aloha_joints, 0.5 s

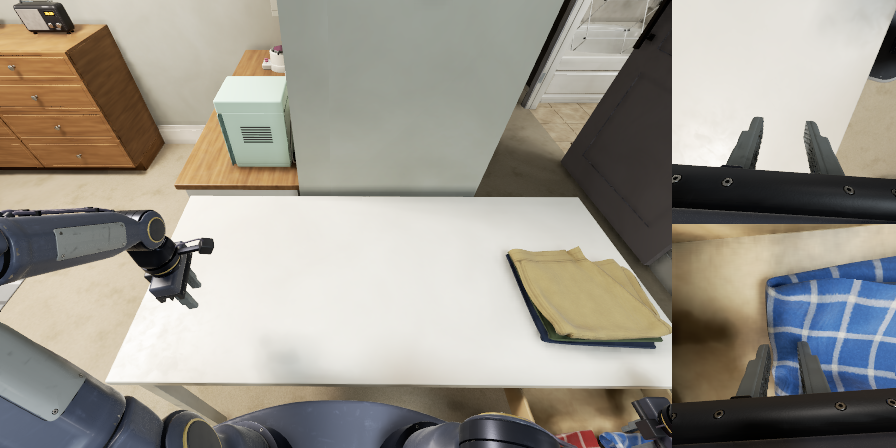R joints -74 -66 -129 72 -71 53 50, 146 -688 720, -5 0 -100, -100 1 5, 26. L joints 30 19 15 114 -27 46 -78, 384 317 961, 1 -8 -100, -99 -16 0, 40. Torso joints 566. Base. Head 0 49. Camera 50 -1 1577, 66 0 -75, 0 -100 0
[0.531, 0.335, 0.258, 1.990, -0.479, 0.796, -1.366, 0.36, -1.298, -1.159, -2.244, 1.262, -1.239, 0.921, 0.878, 0.24, 0.566, 0.000, 0.000, 0.000, 0.001, 0.849]

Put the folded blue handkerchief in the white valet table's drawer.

[0.531, 0.335, 0.258, 1.990, -0.479, 0.795, -1.366, 0.36, -1.290, -1.132, -2.226, 1.280, -1.223, 0.935, 0.877, 0.24, 0.566, 0.000, 0.000, 0.000, 0.000, 0.849]
